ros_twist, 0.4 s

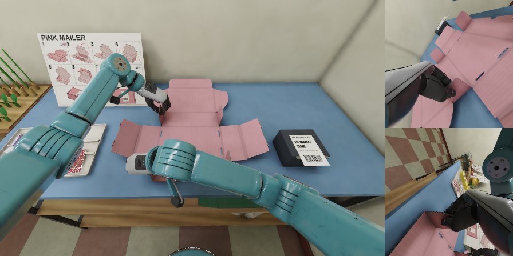R 410 134 57, 47 -1 -88, 2 100 0, 0, tips 15 38 124, 22 49 125, 4 50 125. L 643 128 64, 16 0 -99, 2 100 0, 0, tips 15 -40 124, 21 -52 125, 4 -52 125. Base. Head 0 50. Camera 185 0 503, 64 0 -76, 0 -100 0

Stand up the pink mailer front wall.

right_twist: {linear: {x: 0.001, y: 0.000, z: 0.001}, angular: {x: 0.00, y: 0.00, z: 0.00}}
right_gripper: {position: 0.000}
right_thumb: {thumb_x: 0.000, thumb_y: 0.000, thumb_z: 0.000}
right_index: {index_x: 0.000, index_y: 0.000, index_z: 0.000}
right_middle: {middle_x: 0.000, middle_y: 0.000, middle_z: 0.000}
left_twist: {linear: {x: -0.090, y: 0.001, z: 0.018}, angular: {x: -0.01, y: -0.11, z: -0.01}}
left_gripper: {position: 0.000}
left_thumb: {thumb_x: 0.000, thumb_y: 0.000, thumb_z: 0.000}
left_index: {index_x: 0.000, index_y: 0.000, index_z: 0.000}
left_middle: {middle_x: 0.000, middle_y: 0.000, middle_z: 0.000}
cmd_vel: {linear: {x: 0.000, y: 0.000}, angular: {z: 0.000}}
head: {pan: 0.00, tilt: 0.00}
